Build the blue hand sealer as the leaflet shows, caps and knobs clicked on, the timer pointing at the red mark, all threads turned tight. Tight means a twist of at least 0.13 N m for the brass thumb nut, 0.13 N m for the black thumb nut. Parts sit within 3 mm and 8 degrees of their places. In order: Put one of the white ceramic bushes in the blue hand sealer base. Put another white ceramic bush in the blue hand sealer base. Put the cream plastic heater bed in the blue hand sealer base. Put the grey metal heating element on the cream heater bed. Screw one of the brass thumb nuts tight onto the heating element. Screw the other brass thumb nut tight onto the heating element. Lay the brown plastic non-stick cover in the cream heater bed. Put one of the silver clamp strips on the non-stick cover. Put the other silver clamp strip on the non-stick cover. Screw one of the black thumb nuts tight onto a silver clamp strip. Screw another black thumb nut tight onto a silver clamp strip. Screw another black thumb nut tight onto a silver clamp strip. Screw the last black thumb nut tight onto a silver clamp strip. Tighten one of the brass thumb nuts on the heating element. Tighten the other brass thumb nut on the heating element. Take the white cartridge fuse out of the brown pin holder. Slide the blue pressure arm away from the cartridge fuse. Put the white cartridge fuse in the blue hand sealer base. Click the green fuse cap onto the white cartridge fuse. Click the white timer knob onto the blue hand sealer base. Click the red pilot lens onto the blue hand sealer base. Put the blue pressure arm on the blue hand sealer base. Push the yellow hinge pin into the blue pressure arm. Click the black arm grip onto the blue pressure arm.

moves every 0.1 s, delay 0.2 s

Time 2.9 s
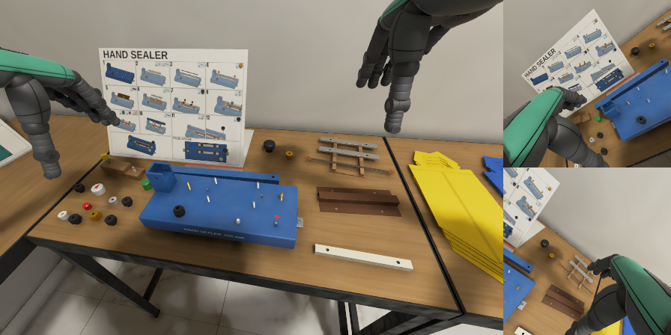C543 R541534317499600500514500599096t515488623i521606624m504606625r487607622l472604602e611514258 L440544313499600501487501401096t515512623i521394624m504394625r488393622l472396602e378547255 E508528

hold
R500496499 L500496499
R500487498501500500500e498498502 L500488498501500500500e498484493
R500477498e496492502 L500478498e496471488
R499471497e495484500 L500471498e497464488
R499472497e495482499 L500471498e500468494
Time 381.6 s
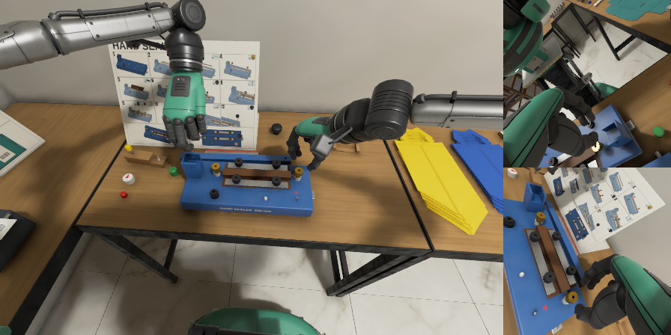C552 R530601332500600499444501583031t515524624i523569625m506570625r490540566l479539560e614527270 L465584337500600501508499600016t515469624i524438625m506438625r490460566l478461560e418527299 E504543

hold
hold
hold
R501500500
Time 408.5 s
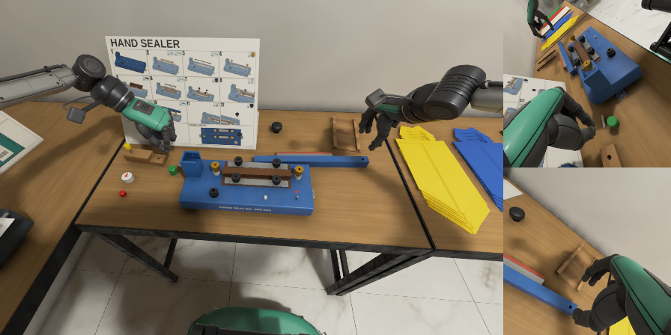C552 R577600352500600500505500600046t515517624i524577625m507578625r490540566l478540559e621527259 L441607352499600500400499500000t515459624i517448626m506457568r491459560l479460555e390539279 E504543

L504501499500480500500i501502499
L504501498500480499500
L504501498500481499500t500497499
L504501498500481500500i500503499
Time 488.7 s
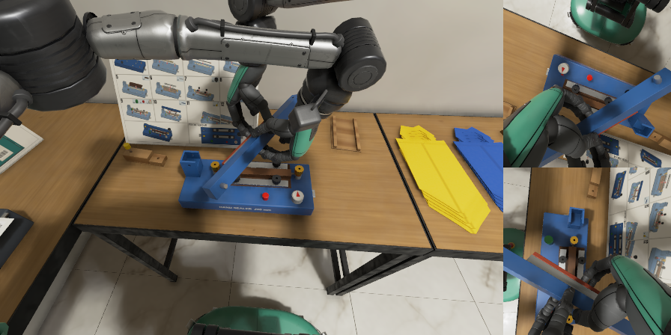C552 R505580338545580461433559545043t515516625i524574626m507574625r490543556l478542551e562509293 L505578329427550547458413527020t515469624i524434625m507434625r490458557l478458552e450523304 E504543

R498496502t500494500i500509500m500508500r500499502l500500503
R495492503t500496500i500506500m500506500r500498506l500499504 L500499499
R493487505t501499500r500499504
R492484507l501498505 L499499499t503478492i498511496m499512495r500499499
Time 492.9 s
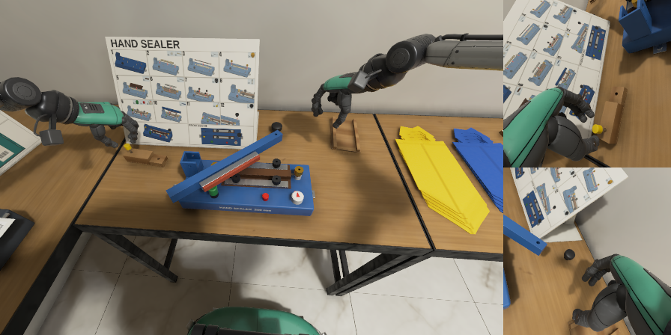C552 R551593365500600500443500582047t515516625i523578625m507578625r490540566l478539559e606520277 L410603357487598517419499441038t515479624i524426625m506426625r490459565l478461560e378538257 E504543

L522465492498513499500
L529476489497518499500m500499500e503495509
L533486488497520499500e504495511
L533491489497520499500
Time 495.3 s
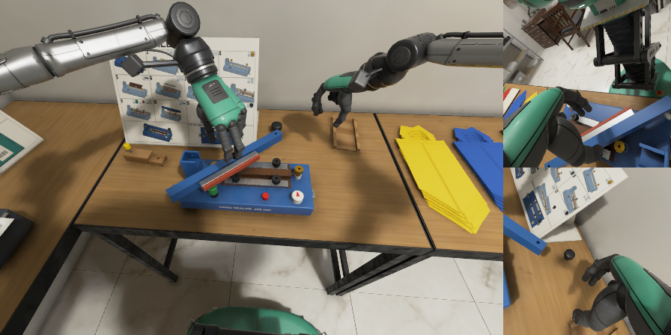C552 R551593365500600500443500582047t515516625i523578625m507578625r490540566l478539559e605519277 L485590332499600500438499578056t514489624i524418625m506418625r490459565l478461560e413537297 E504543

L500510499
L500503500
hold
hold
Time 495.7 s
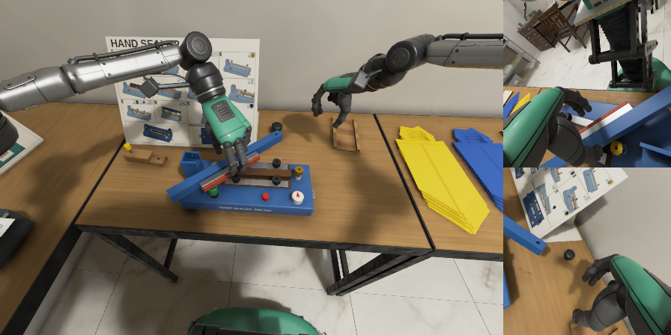C552 R551593365500600500442500582047t515516625i523578625m507578625r490540566l478539559e606519277 L485596332498600500439499579056t515489624i524418625m506418625r490459565l478461560e414539298 E504543

L499500501
L498500502
L498502502
L499504500
L500508500
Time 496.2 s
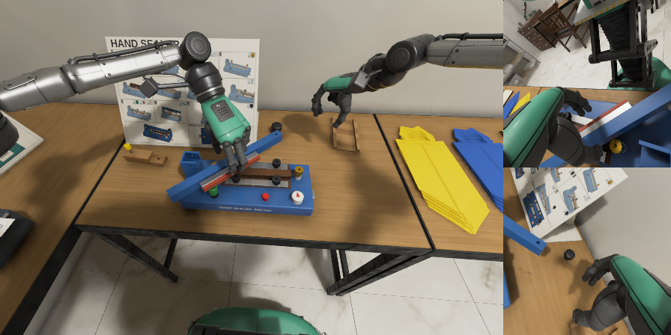C552 R551593365500600500442500582047t515516625i523578625m507578625r490540566l478539559e606519277 L485596333499600500439499579056t515489624i524418625m506418625r490459565l478461560e414540298 E504543

L500510500
L500511500
L500510500t500496500i500503500m500503500
L500508500t500494500i500505500m500505500
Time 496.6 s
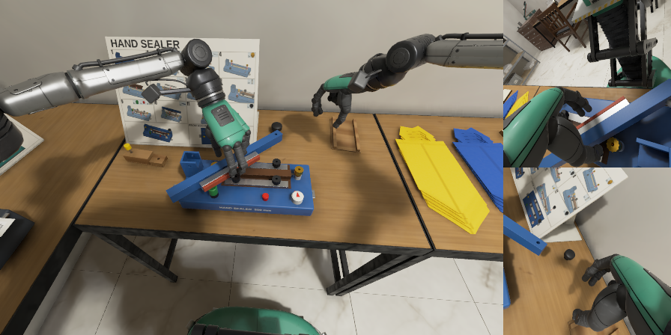C552 R551593365500600500443500582047t515516625i523578625m507578625r490540566l478539559e606519277 L485600333498600499439499579056t515489624i524418625m506418625r490459565l478461560e415541298 E504543

L500506499i500505500m500505500
L500503499t500496500i500505500m500505500
L500501500t500496500i500505500m500505500
Lt500496500i500505500m500505500
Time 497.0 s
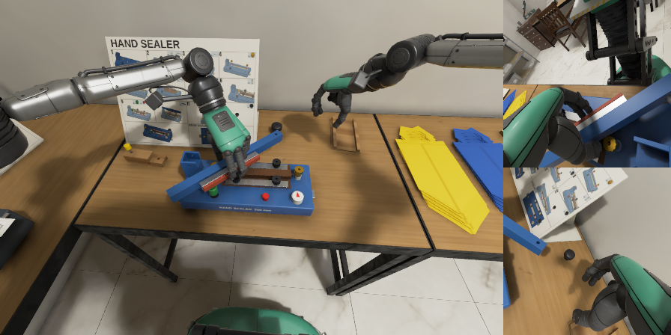C552 R551593365500600500443500582047t515516625i523578625m507578625r490540566l478539559e606519277 L485603333498600499439499579045t515483624i524424625m506423625r490459565l478461560e415543298 E504543

Lt500496500i499500500m499500500
Lt501494499i499503499m500503499
Lt502483496i499509498m500509497r500500498l501499498
Lt503472492i499516496m500515495r500500497
Lt503471492i499516497m499516495l501500497
L500498499t502471491i498517496m499516495r500500497l501500497
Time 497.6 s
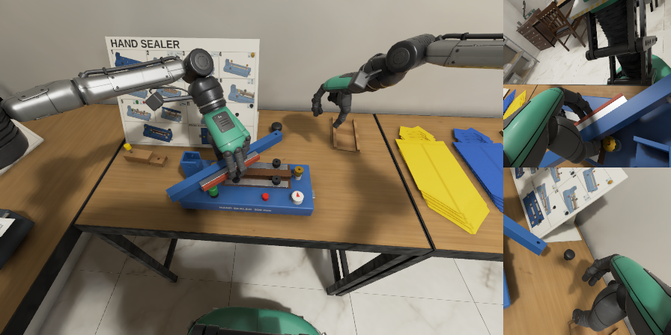C552 R551593365500600500443500582047t515516625i523578625m507578625r490540566l478539559e606519277 L485603333498600500439499579038t515479624i524426625m507426625r490459564l479460558e415543298 E504543

L500496500t502470491r500500497
L500494500l500500498
L500492500t503470491r500500497l500500498
L500490499
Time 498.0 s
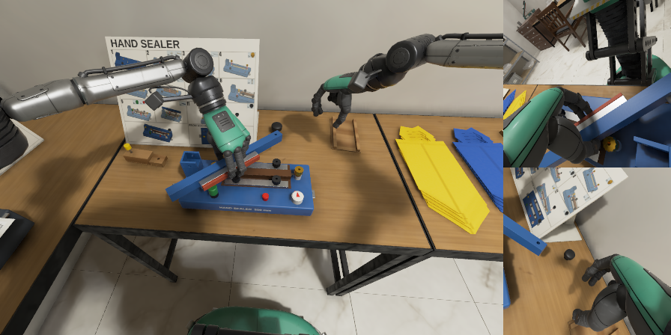C552 R551593365500600500442500582047t515516625i523578625m507578625r490540566l478539559e606519277 L485602333498600499439499579038t515480624i523427625m506427625r490459561l479460555e415543298 E504543

L500489499r500499497l500499498
L500489499e499492501
L500488500
Lr500499499l500499499
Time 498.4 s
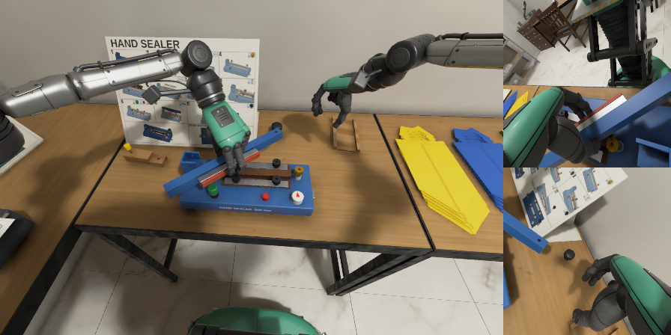C552 R551593365500600500442500582047t515516625i523578625m507578625r490540566l478539559e606519277 L485597332498600500439499579038t515480624i523427625m506427625r490459557l479460552e414540298 E504543

hold
hold
L502497498502499501500r499499499l500499499
L504496496503497502500
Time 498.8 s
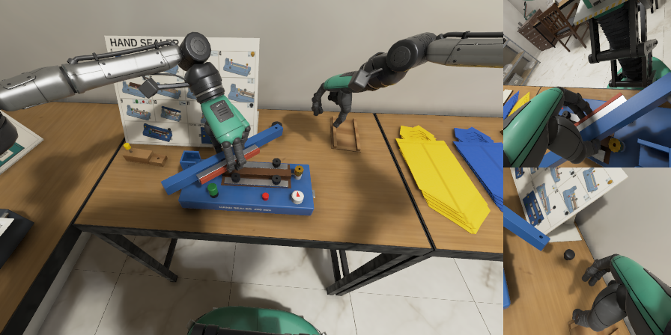C552 R551593365500600500442500582047t515516625i523578625m507578625r490540566l478539559e606519277 L485596333498600499438499579038t515480624i523427625m506427625r490458557l478459552e414539298 E504543

L508493493505493505500
L511492490507490507500
L513490488509488508500
L514490488509487509500
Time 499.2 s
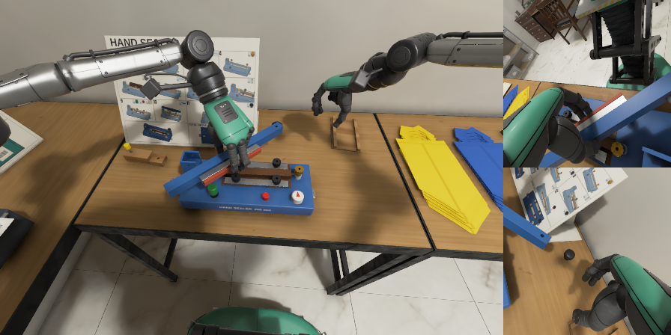C552 R551593365500600500443500582047t515516625i523578625m507578625r490540566l478539559e606519276 L488594330492599506432490573038t515480624i523427625m506427625r490457556l478458551e413537297 E504543

L514490488509487510500
L515490488509487510500
L515490489509486510500
L515490488508486510500e515480505
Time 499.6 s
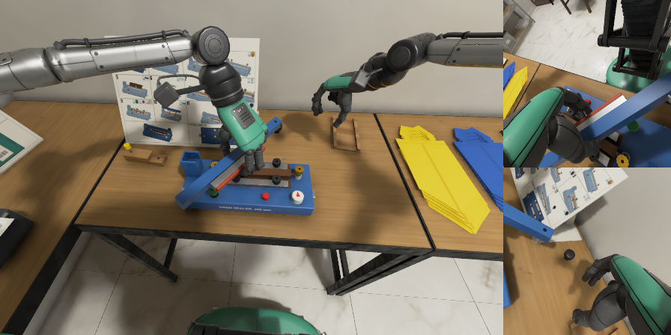C552 R551593365500600500442500582047t515516625i523578625m507578625r490540566l478539559e606519277 L493590326476596515423471557038t515480624i523427625m506427625r490457556l478458551e414531298 E504543

L515490489507487511500
L515490489507487512500
L515490489507487512500
L515490489506487511500
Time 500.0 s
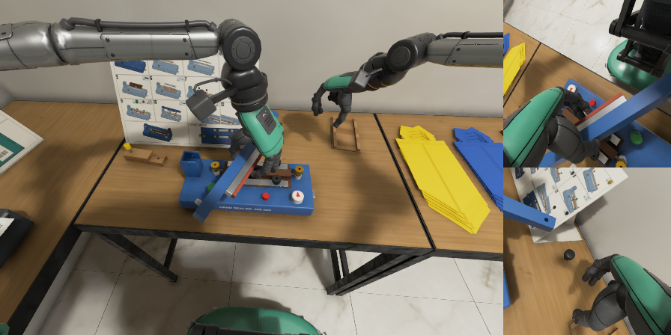C552 R551593365500600500442500582047t515516625i523578625m507578625r490540566l478539559e606519277 L498587322458589519419454537038t515480624i523427625m506427625r490457556l478458551e422523300 E504543

L515491489506487512500
L515491489505486512500t502470491
L514491490505487512500
L513492492504489511500
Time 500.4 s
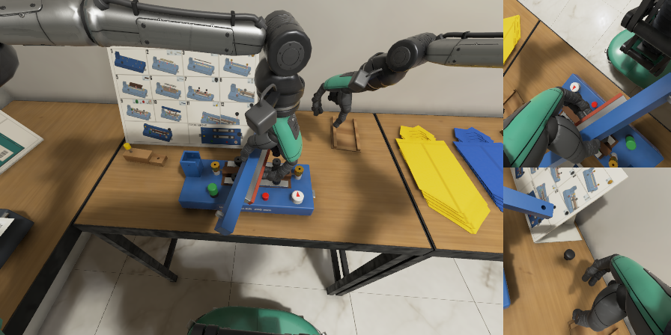C552 R551593365500600500442500582047t515516625i523578625m507578625r490540566l478539559e606519277 L504583317440579516423438518038t514480624i523427625m506427625r490457556l478458551e434517302 E504543

L510494493503492508500
L506496495502494505500e514491498
L502497498e507495499
Le502497499
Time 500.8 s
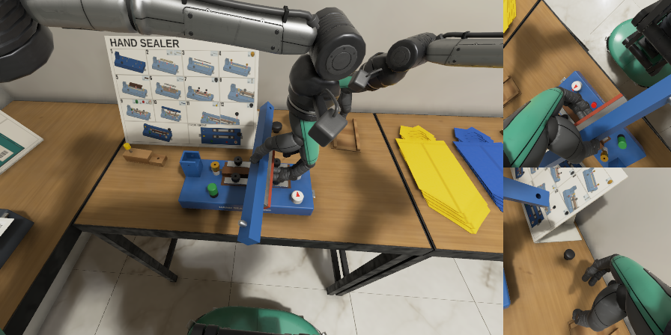C552 R551594365500600500442500582047t515516625i523578625m507578625r490540566l478539559e605520277 L508580314429570510430429504038t514480624i523427625m506427625r490457556l478458551e444514302 E504543

hold
hold
R500501499 L500500501501498500500
L501499504501495499500
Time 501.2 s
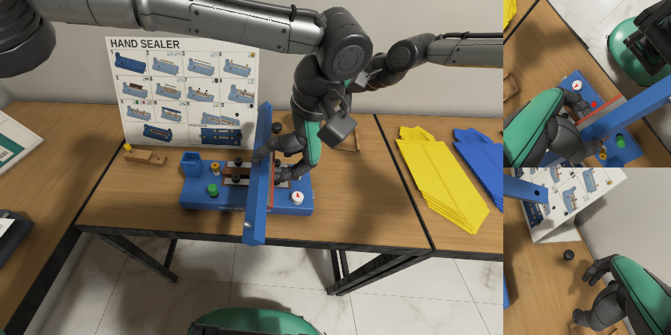C552 R551594365500600500442500582047t515516625i523578625m507578625r490540566l478539559e606519277 L508580315429570510430429505038t514480624i523427625m506427625r490457556l478458551e444513302 E504543

L501498509501489498500
L501498513501485498500
L501498515501482497500
L501499516501481497500
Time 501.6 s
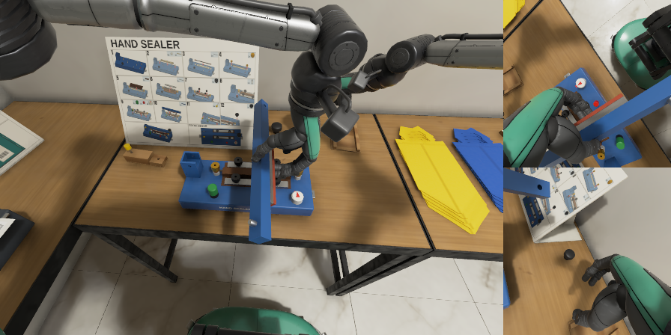C552 R551594365500600500443500582047t515516625i523578625m507578625r490540566l478539559e606519277 L508580318430571501429430494038t514480624i523427625m506427625r490457556l478458551e444513302 E504543

L501498516501481497500
L500498516502481497500
L500498516502481497500e499499500
L500498516502481497500e499499500
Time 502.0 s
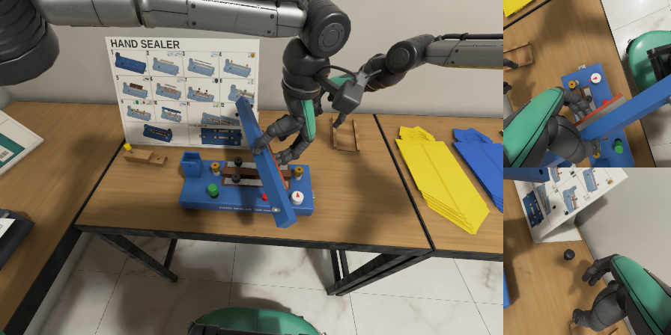C552 R551594365500600500442500582047t515516625i523578625m507578625r490540566l478539559e606519277 L509580324437575481431434471038t514480624i523427625m506427625r490457556l478458551e443515303 E504543

L501498516502481498500e500500500
L501498516502481498500
L500498516502481498500
L500498516503481497500
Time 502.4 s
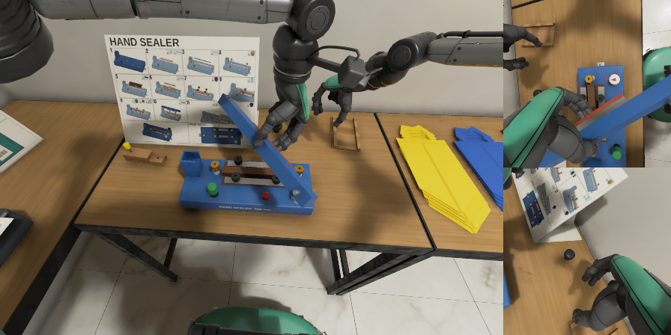C552 R551593365500600500443500582047t515516625i523578625m507578625r490540566l478539559e606519276 L509579329445577468438437454038t514480624i523427625m506427625r490457556l478458551e443514302 E504543

L500498515503481498500e499498499
L500498515503481498500e500497499
L500498515503481498500e499498499
L500499515503480498500e500500500
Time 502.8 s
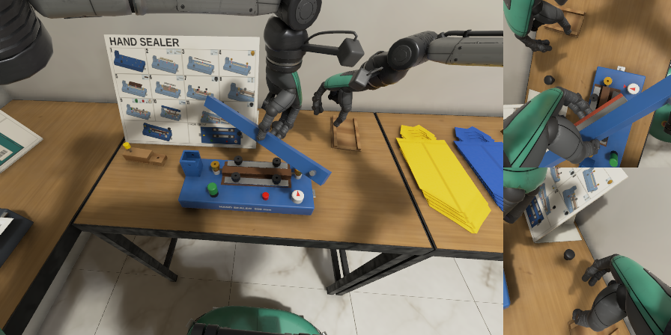C552 R551593365500600500443500582047t515516625i523578625m507578625r490540566l478539559e606519277 L509579337460581457453442434038t514480624i523427625m506427625r490457556l478458551e442514303 E504543

L500498515503480498500t504470491e500500500
L499498515503481499500e502499500
L499499514503481499500e501500500
L500498515503481499500e501499499
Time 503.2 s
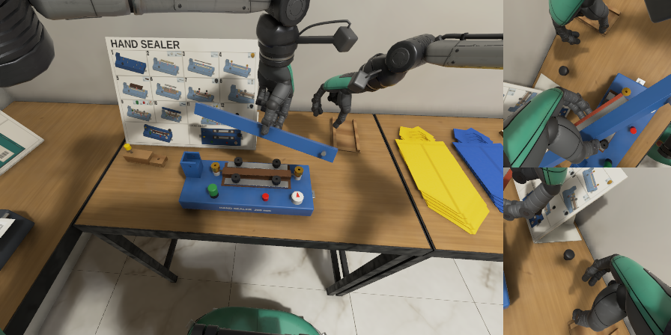C552 R551594365500600500442500582047t515516625i523578625m507578625r490540566l478539559e606519277 L510579342474583451470445422038t514480624i523427625m506427625r490457556l478458551e442515303 E504543

L500498514503482499500e503499500
L500498512502483499500e503497499
L499499508502487499500
L499497506502492499500
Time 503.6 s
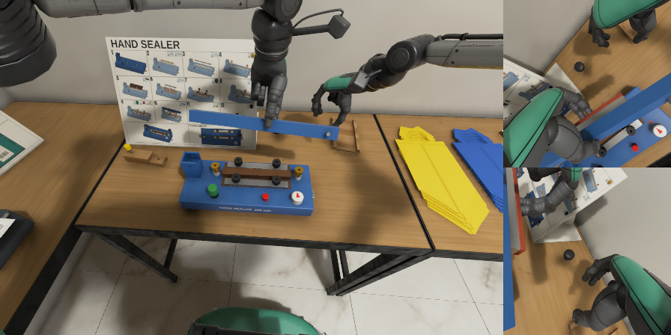C552 R551593365500600500442500582047t515516625i523578625m507578625r490540566l478539559e606519277 L510579348489585449490448415038t514480624i523427625m506427625r490457556l478458551e443515303 E504543

L500499503
L500499501500499500500
hold
hold
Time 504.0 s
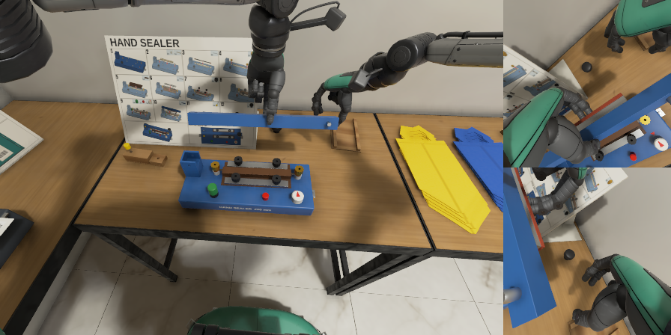C552 R551593365500600500443500582047t515516625i523578625m507578625r490540566l478539559e606519277 L510579349494586450496450414038t514480624i523427625m506427625r490457556l478458551e443514302 E504543

hold
hold
hold
L499498499
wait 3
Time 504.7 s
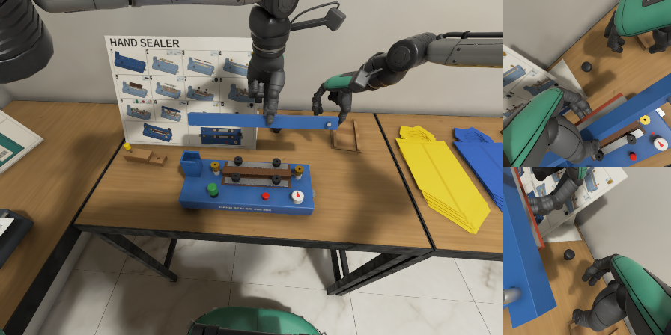C552 R551593365500600500442500582047t515516625i523578625m507578625r490540566l478539559e606519277 L510579349494586450496450414038t514480624i523427625m506427625r490457556l478458551e443514302 E504543

R503493497501502500500t500504500i500496500m500496500
R506484493502505500500t501509499i500497500m500496499r500500499
R510469488503509501500t500503500i500499500m500498500r499500500e516488479
R514459483505513502500t500506499i500498500m500497500e523493471
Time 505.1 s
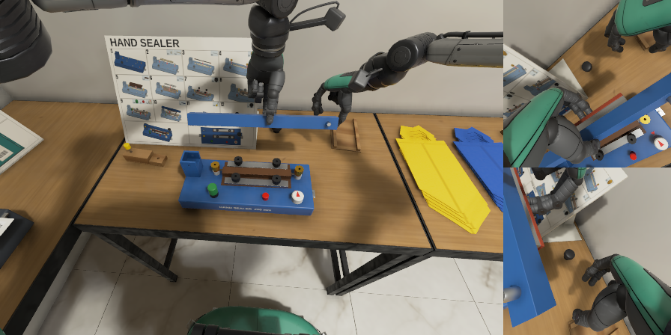C552 R552591364500600501444499583043t515518625i523576625m507576625r490540566l478539559e607517274 L510579349494586450496449414038t514480624i523427625m506427625r490457556l478458551e443514302 E504543

R516452480506517502500t501515497i500492499m499492498r500500498l501500498e525493465
R515453479506518501500t500502500i500499500m500499500r501500500l501500500
R511459480506519501500t500494501
R507467481507519500500l500500501
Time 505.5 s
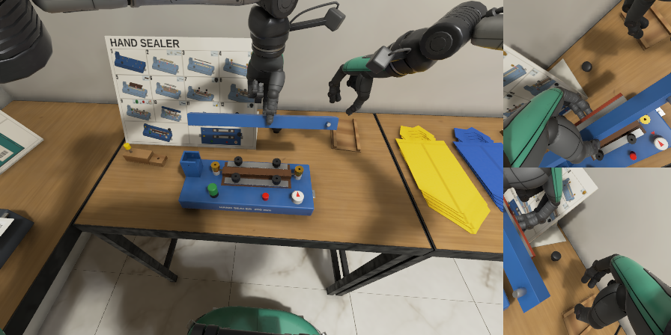C552 R557575358498600508462492592025t516530623i523570625m506569624r490540565l479539559e616514262 L510579349494586450496449414038t514480624i523427625m506427625r490457556l478458551e443514302 E504543

R502477482506519500500i500501500
R497484483506519499500
R493492485506519499500t500499500
R489499486507519498500
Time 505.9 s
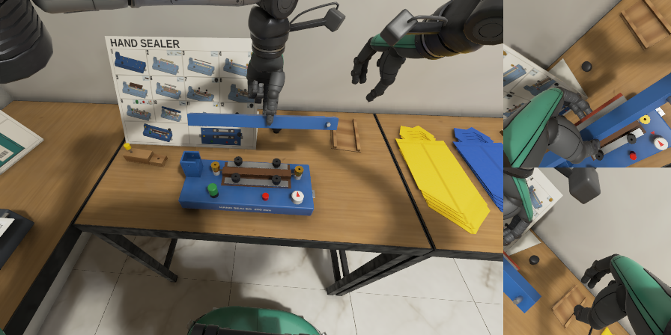C552 R560562351501598518488482598037t515521625i523573625m507573625r491540566l479539559e620512255 L510579349494586450496449414038t514480624i523427625m506427625r490457556l478458551e443514303 E504543

R487504487507519498500e487488515
R485506487507519498500
R484507487506519498500
R484508487506519497500
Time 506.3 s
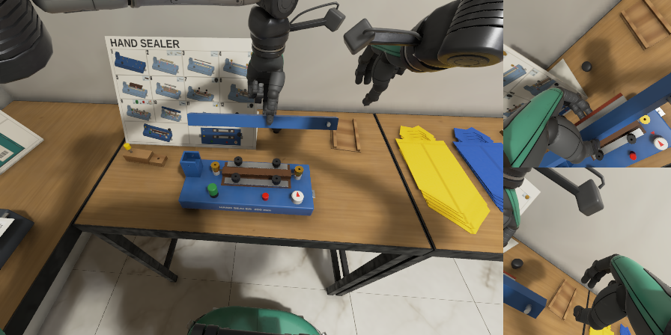C552 R556562346510596527514472595037t515521624i523573625m507573625r491540566l479539559e615508260 L510579349493586450496450414038t514480624i523427625m506427625r490457556l478458551e443514302 E504543

R483508487507518497500
R479508486509517497500
R471509483511515496500e451488537
R463508481513512494500e439488538
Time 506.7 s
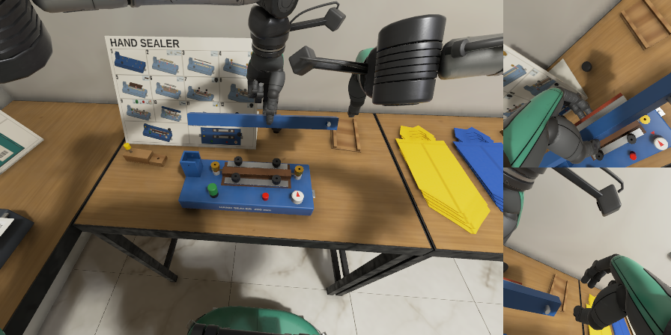C552 R549565340521592533537461585037t515521624i523573625m507573625r491540566l479539559e603504272 L510579349493586450496450414038t514480624i523427625m506427625r490457556l478458551e443514302 E504543

R456506479515506492500e433493535 Li499515497
R452506479516500490500e427494528
R452504481516494490500e428495519
R454503482515491490500e425491507
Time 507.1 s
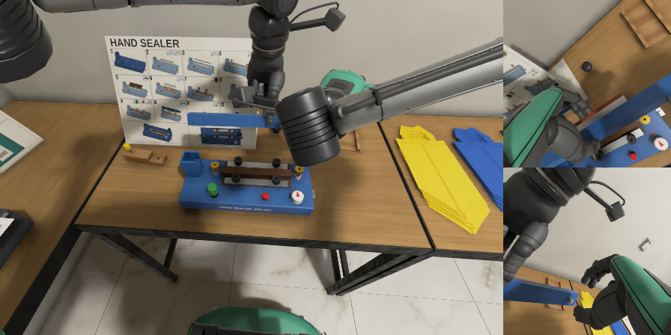C552 R534567333534581547543442570037t515521624i523573625m507573625r491540566l479539559e576500286 L510579349493586450496449414038t514480624i524427625m506427625r490457556l478458551e443514302 E504543

R455502482514490490500e421486495
R456502484514490490500e419487485
R458505490513488491500e430496483
R462509499511486492500e449506488
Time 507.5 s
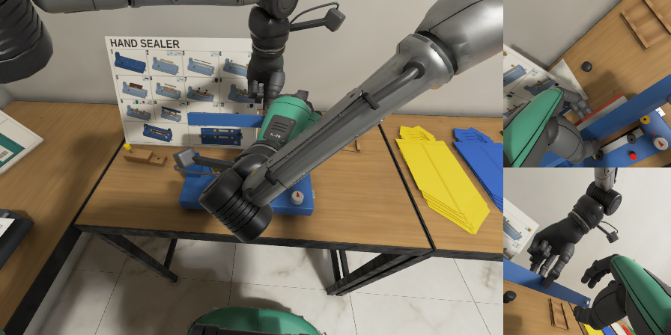C552 R515568327537563568525423558037t515521624i523573625m507573625r491540566l479539559e544496286 L510579349493586450496449414038t514480624i524427625m506427625r490457556l478458551e443514302 E504543

R474513515507485495500e478511499
R486517527503485498500e504516511
R496515527500489500500e516517515
R501510519500494501500e517513513
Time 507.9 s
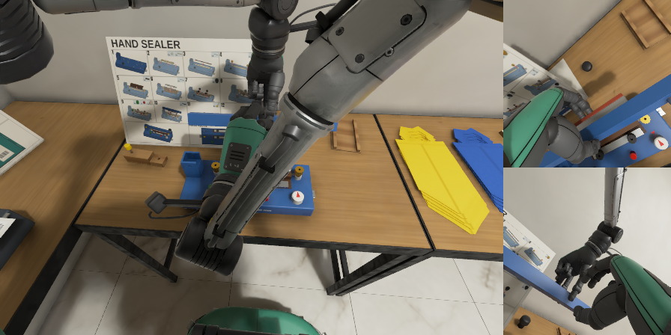C552 R501572330528549582506413550038t515521624i523573625m507573625r491540566l479539559e532500285 L510579349494586450496450414038t514480624i524427625m506427625r490457556l478458551e443514303 E504543

R502505509e512507508
hold
R500500500 L500499499
hold
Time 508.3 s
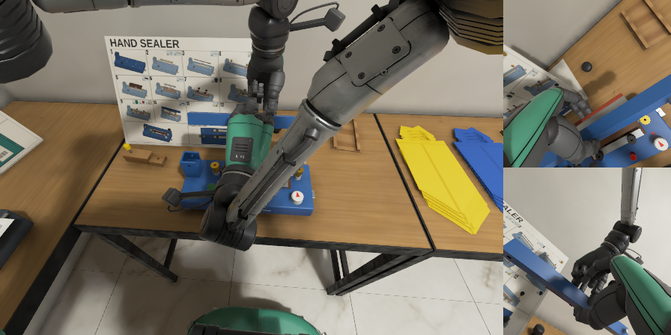C552 R500575337521549584503413550038t515521624i523573625m507573625r491540566l479539559e536504288 L510579349494586450496450414038t514480624i524427625m506427625r490457556l478458551e443514302 E504543

hold
R501501505
R501502511499501501500e508506505
R501503513e515511509
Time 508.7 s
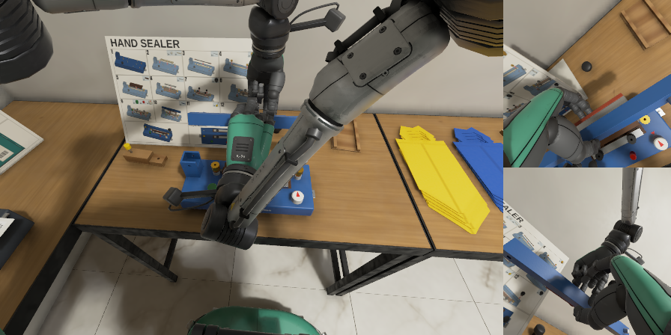C552 R500576337521549584503413550038t515521624i523573625m507573625r491540566l479539559e536504288 L510579349494586450496450414038t514480624i524427625m506427625r490457556l478458551e443514302 E504543

R502505513500500501500t500503500i500498500m500497500e516514510
R503506512t500505500i500496500m500495500e512514508
R503505509t500505500e510510506
R502503505t500505500i500496500m500495500e506505503 Lt505470491
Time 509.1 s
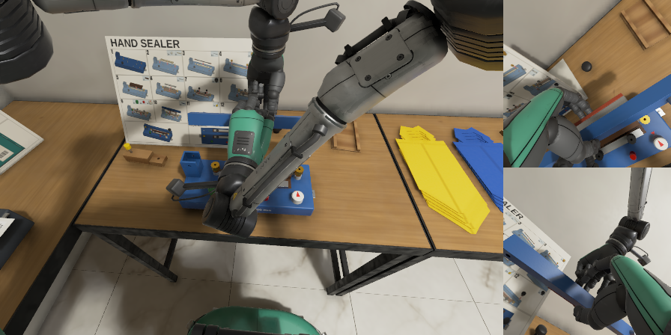C552 R501578343522550584504414550033t515523624i523571625m507570625r491540566l479539559e542509291 L510579349494586450496450414038t514480624i524427625m506427625r490457556l478458551e443514302 E504543

Rt500504500i500496500m500495500
Rt500504500i500496500m500495500
Rt500499500i500496500m499500500
Ri500496501m500501500
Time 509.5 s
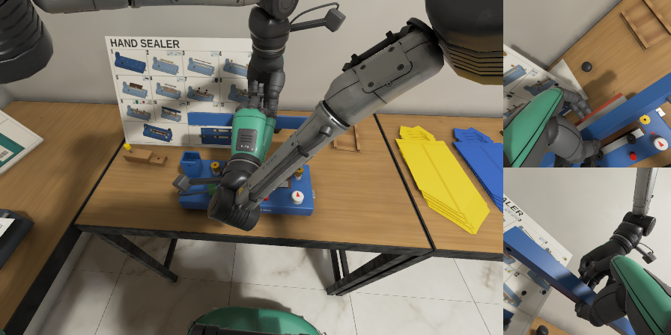C552 R502579344521550584504414551024t515527625i523567625m507566625r491540566l479539559e543510292 L510579349493586450496449414038t515480624i524427625m506427625r490457556l478458551e443514302 E504543

Rt500503499i500501500m500498499
Rt501516496i500496498m500493497r499500499l500500499
Rt502526491i499490496m499487495r499500497l500500497
Rt503531488i498485495m499484494l501500497
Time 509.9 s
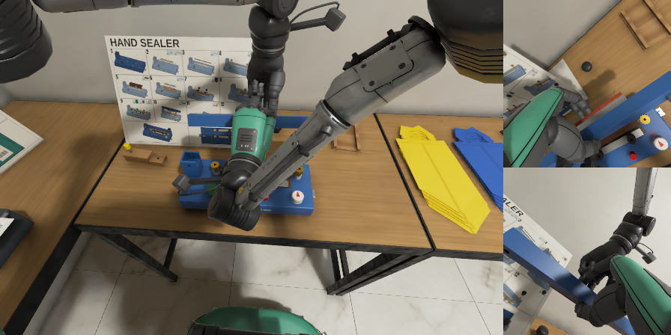C552 R502578344521550584504414550024t515527624i523566626m506565625r491540566l479539559e543510292 L510579349494586450496450414038t516480624i524427625m506427625r490457556l478458551e443514302 E504543

Rr500500497 Lt502470491
Rr500500497l501501498
Rl501500498
Rr500500497l500500498 L500499499t501477494i499512497m499512496
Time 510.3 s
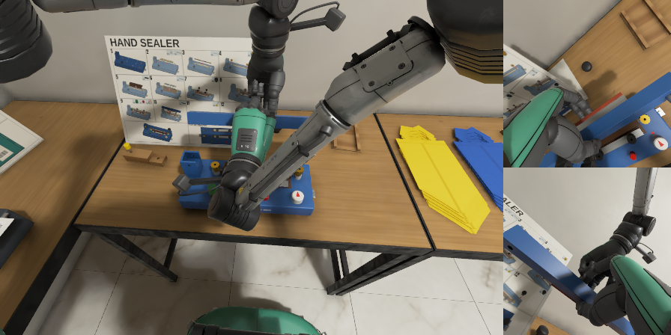C552 R502578344521550584504414550020t515530624i523565625m506564625r490540562l479539556e543510292 L510579349493586450496449414038t516480624i524427625m506427625r490457556l478458551e443514302 E504543

Rl500500498 Lt500492499i500504499m500504499
Rr500501497l500500498 Lt500501500i500499500m500499500
Li500499500m500499500
Rl500501498 Lt500502500i500498500m500499500
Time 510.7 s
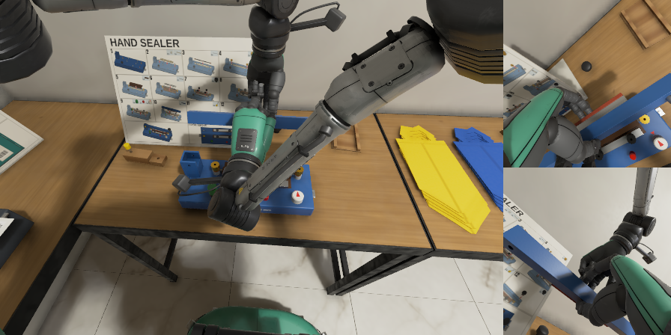C552 R502579344521550584504414550020t515529624i523565625m506564625r490540559l479540553e543511292 L510579349493586450496449414040t515481624i524426625m506426625r490457556l478458551e443514302 E504543

Lt500502500i500498500m500498500
Rr500501499 L500499500t500506500i500495500m500495500r500501501l500501501
L500496502t500507500i500493500m500492500r501503503l501502504
Rr500501499l500501499 L501491504t500505500m500495500r500502506l500501503
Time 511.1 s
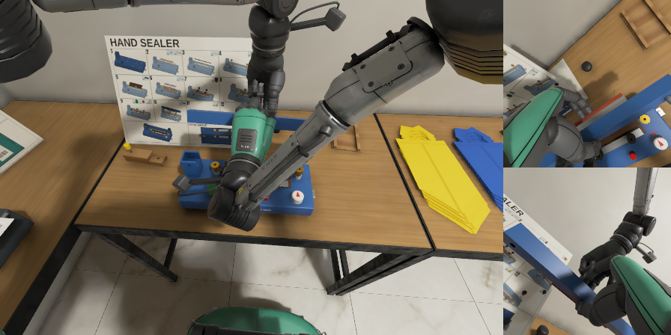C552 R502579344521550584504414551020t516529624i523565625m506564625r490541557l478540551e543511292 L510579349493586450496449414045t515483624i524423626m506423626r490457556l478458551e443514302 E504543

L501486507i500499500m500499500r500501504l501502505
L501483509r500500503l500500503
Rt501530488r499501499 L502485508r500500502l500500503
L502487506t500496500i500502500m500503500r500500505l501501503
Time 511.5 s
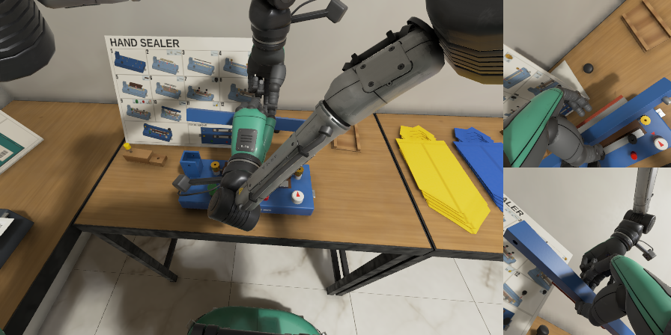C552 R502579344521550584504414551020t516529624i523565625m506564625r490542556l478541551e543511292 L510575352493586450496449414056t515489624i524417626m506418626r490460561l478460556e445513302 E504543

L500487503t500491500i500508500m500508500r500500504
L497483501501499500500t500488500i500512500m500512500
L487475500502497501500t500493500i500508500m500508500
L475470500504494502500t500493499i499504499m500504499r500500499e481480493
